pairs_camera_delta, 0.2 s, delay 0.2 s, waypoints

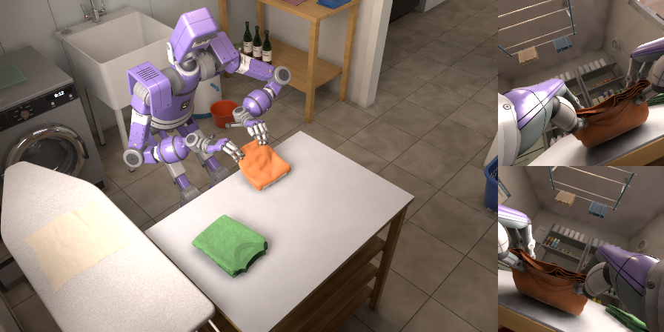R -36 -41 1846, 81 58 -1, 29 -42 -86, 3, tips 16 36 125, 22 53 127, 5 54 127, -12 45 120. L 53 -99 1907, 36 88 -31, -30 42 86, 1, tips 13 -35 125, 21 -50 125, 5 -53 127, -12 -44 120. Base. Camera 2102, -3 -74 -67

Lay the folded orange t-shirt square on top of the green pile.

R: position x=+9 y=-16 z=-28 rotation rx=+6.6 ry=-4.6 rz=+4.7 grip=-3 thumb thumb_x=+4 thumb_y=+39 thumb_z=-19 index index_x=-3 index_y=-25 index_z=-12 middle middle_x=+0 middle_y=-14 middle_z=-8 ring ring_x=+0 ring_y=-1 ring_z=-1 | L: position x=+14 y=-13 z=-32 rotation rx=+6.7 ry=-4.2 rz=+4.4 grip=-1 thumb thumb_x=+6 thumb_y=-39 thumb_z=-20 index index_x=-3 index_y=+21 index_z=-11 middle middle_x=-1 middle_y=+14 middle_z=-8 ring ring_x=+0 ring_y=+2 ring_z=-1 | base forward=+0 left=+0 turn_left=+0.0
